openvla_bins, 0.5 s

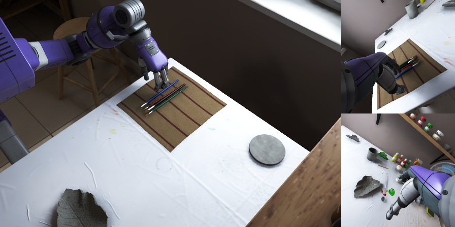R -358 94 595, 0 62 78, 63 61 -48, 96, tips 15 -12 123, 21 106 124, 4 106 125, -13 107 122. L -56 -99 1052, 0 62 79, -70 -56 44, 41, tips 15 -17 125, 23 -72 125, 6 -73 125, -10 -40 66. Base. Camera 1552, 0 -62 -78

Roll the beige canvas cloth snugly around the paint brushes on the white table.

128 128 128 128 128 128 255 128 128 128 128 128 128 128 128 128 128 128 128 125 129 134 128 128 128 78 128 122 128 128 130 128 128 131 128 128 128 128 128 128 128
